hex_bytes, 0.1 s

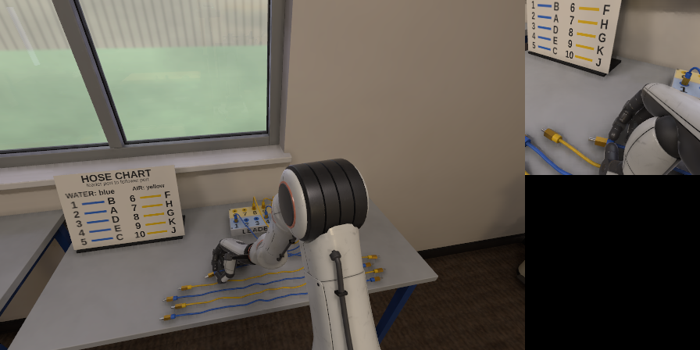R -168 773 517, -49 84 -21, -38 0 92, 0, tips 24 51 154, 27 78 157, 9 61 101, -14 57 90, -30 56 80. Base. Camera 774, 0 56 83, 100 0 0

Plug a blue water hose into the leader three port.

8197FD7D3800800800FFD7FE7CF81A7FA82D81B8007FB7F08018067EF800800800800800800
